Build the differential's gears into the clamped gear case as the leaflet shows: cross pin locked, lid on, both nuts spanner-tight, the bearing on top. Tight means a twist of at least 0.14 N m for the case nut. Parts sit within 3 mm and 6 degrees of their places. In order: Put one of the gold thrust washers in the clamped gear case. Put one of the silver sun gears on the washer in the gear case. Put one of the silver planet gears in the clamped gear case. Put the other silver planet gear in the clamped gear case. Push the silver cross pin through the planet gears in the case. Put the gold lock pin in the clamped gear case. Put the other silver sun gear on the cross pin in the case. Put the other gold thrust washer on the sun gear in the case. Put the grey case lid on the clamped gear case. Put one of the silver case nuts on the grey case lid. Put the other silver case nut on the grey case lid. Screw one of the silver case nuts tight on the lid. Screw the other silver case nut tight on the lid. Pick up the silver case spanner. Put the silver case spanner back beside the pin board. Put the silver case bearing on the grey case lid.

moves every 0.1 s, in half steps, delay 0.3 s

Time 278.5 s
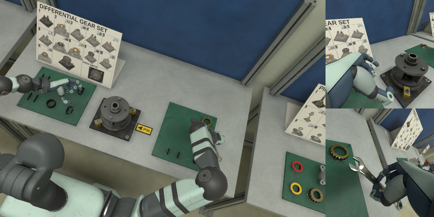C564 R585768345501600501594499534002t515527591i517548592m505538554r492535548e555683280 L438750380566567465453500412039t512496597i513425598m506464562r492466555e337712333

R437482540500462500500t501507496i500495498m500500501
R437482540500462500500t501504498i500498500m500500502r500499501
R437482540500462500500m500499503r500499503
R439482539500462500500
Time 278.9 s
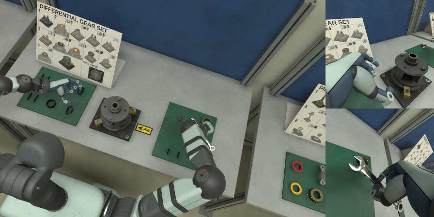C564 R570764355501600501578498562002t515527591i516547591m505538553r492536547e553680281 L438750380566567465453500412039t512496597i513425598m506464562r492466555e337712333

R437484540500462500500t501505497m500499503r500499503
R437484538501462502500
R439482539501462502500e494504515
R439482539500460500500
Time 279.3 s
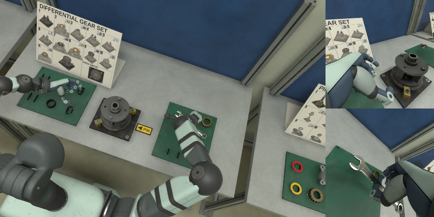C564 R559761363501600501561498579002t515527591i515547592m505537555r492535550e550678283 L438750380566567465453500412039t512496597i513425598m506464562r492466555e337712333

R439484539502462499500
R437482540502462499500
R437482540500462500500
R437484540500462500500
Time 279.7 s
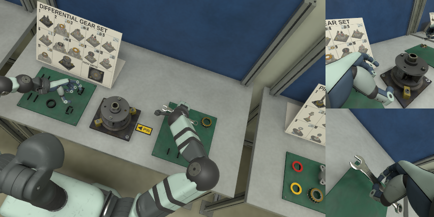C564 R545758371501600501536498593002t515527591i515548592m505536557r492534551e548678287 L438750380566567465453500412039t512496597i513425598m506464562r492466555e337713333

R439488539500462500500
R439494537500462500500
R439500539501462502500
R441508538501462502500
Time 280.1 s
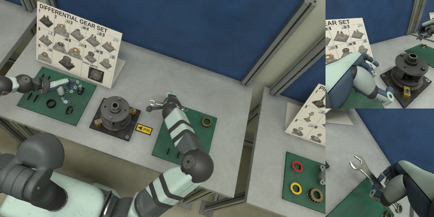C564 R532755380501600502509498600002t515527591i515548592m505536557r492534551e544677293 L438750380566567465453501412039t512496597i513425598m506464562r492466555e337713333

R439514537502462499500
R437516538502462499500
R439518537500462500500
R444518535500464500500
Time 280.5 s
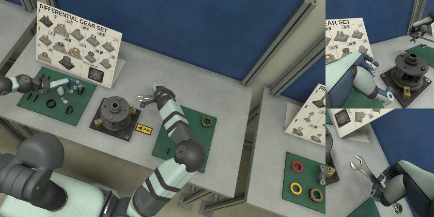C564 R518756389500600501480499598002t515527591i515548592m505536557r492534551e539680301 L438750380566567465453500412039t512496597i513425598m506464562r492466555e337713333

R449514532500468500500
R461510523503476501500
R473506515503484501500
R487502506500492500500
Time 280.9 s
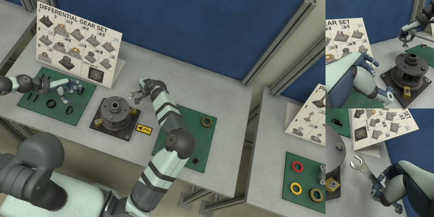C564 R505760397501600501454499589002t515527591i515548592m505536557r492534551e533686311 L438750380566567465453500412039t512496597i513425598m506464562r492466555e337713333

hold
hold
hold
hold
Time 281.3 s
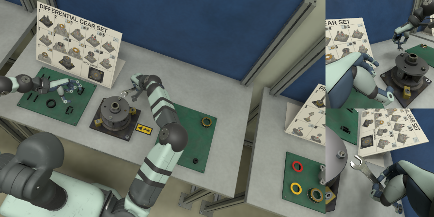C564 R500762400500600502445499584002t515527591i515548592m505536557r492534551e530688314 L438750380566566465453501412039t512496597i513425598m506464562r492466555e337713333

hold
R504498494
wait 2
R501498497
hold
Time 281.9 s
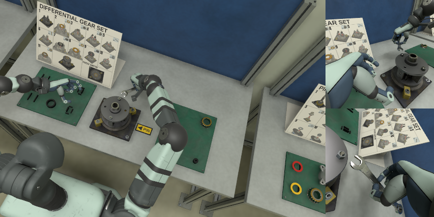C564 R501762400500600502446499584002t515527591i515548592m505536557r492534551e531688314 L438750380566566465453501412039t512496597i513425598m506464562r492466555e337713333

hold
R499500498497500497500
R497500499489500493500
R496502499483498487500
R495504497480498485500
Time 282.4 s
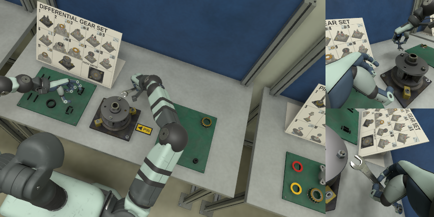C564 R501762400501600501446500584002t515527591i515548592m505536557r492534551e530688314 L438750380566567465453500412039t512496597i513425598m506464562r492466555e337713333

R493502498483500487500
R494502496486500490500
R496504493492500494500
R497506491497500497500
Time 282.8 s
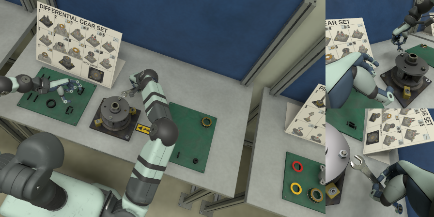C564 R500763400511599488446516582002t515527591i515548592m505536557r492534551e521688319 L438750380566566465453500412039t512496597i513425598m506464562r492466555e337713333

R499504492
hold
hold
hold
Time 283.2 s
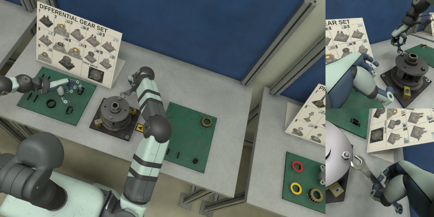C564 R499764399514598484446521582002t515527591i515548592m505536557r492534551e518688320 L438750380566567465453500412039t512496597i513425598m506464562r492466555e337713333

R499500498501498502500
R496500499501494502500
R495500497501492502500
R495498497503494501500
R497498497
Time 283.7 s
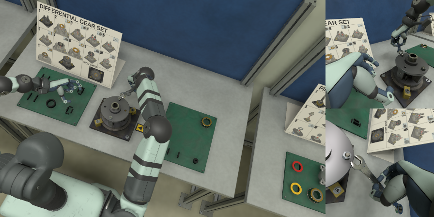C564 R498764399514598485445520581002t515527591i515548592m505536557r492534551e519689320 L438750380566566465453501412039t512496597i513425598m506464562r492466555e337713333

R498498494
R499498490
R501498489
R503498491
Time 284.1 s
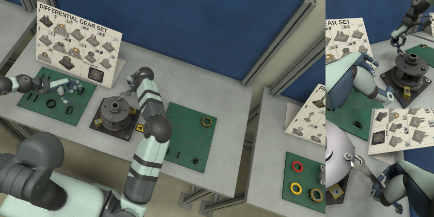C564 R497764399513598486442519579002t515527591i515548592m505536557r492534551e519689320 L438750380566566465453500412039t512496597i513425598m506464562r492466555e337713333

R505498490500504500500
R507498489500512500500
R508498487500520500500
R509498482500524500500
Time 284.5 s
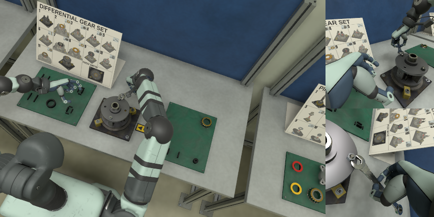C564 R497764398513598486443520580002t516527591i515548592m505536557r492534551e520687319 L438750380566566465453500412039t512496597i513425598m506464562r492466555e337713333

R509498482500522500500t499505497i501496498e513496494
R506496485500520500500
R504498488500516500500
R503498491500510500500
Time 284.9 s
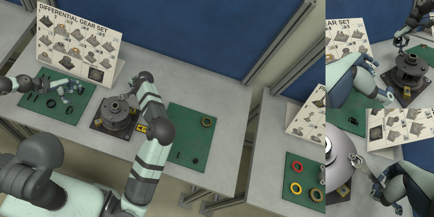C564 R499764395511598484456520588002t515527591i515548592m505536557r492534551e522685317 L438750380566566465453501412039t512496597i513425598m506464562r492466555e337712333

R501498491500508500500
R499498492500508500500
R500498494500506500500
hold
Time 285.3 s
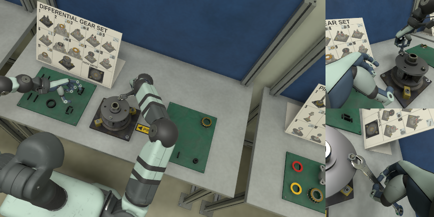C564 R500764393509598482466520592002t515527591i516548592m505536557r492534551e523684316 L438750380566566465453500412039t512496597i513425598m506464562r492466555e337712333

R499498496
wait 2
R502498499
R504498501500498500500
R504500505500492500500
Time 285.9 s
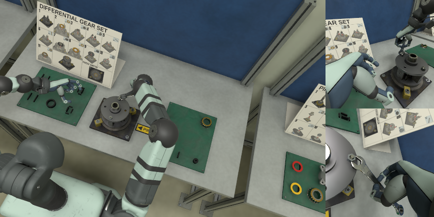C564 R500764393509598482468520593002t514527591i516548592m505536557r492534551e522684315 L438750380566566465453500412039t512496597i513425598m506464562r492466555e337712333

R501500510500484500500
R497498516500476500500
R493498517502470499500
R494498515502472499500
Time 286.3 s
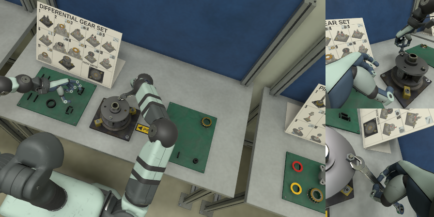C564 R500764395510598482462520590002t515527591i516548592m505536557r492534551e522685317 L438750380566566465453501412039t512496597i513425598m506464562r492466555e337712333

R496498512501480502500
R497498505501490502500
R502498499500496500500
hold
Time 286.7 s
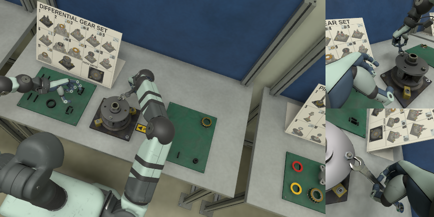C564 R498764399513598485446520582002t514527591i516548592m505536557r492534551e520689319 L438750380566566465453500412039t512496597i513425598m506464562r492466555e337712333

R501498496
hold
R499498498504500505500
R497498499507500508500
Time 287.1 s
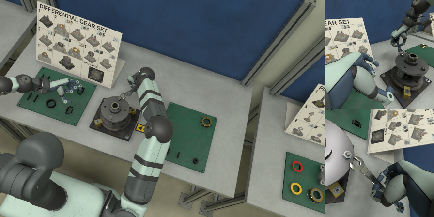C564 R498764399513598485444520580002t514527591i516548592m505536557r492534551e520689320 L438750380566567465453500412039t512496597i513425598m506464562r492466555e337712333

R497498497509500509500
R497496497509500510500
R497496497
R498498494t501505497m500500501
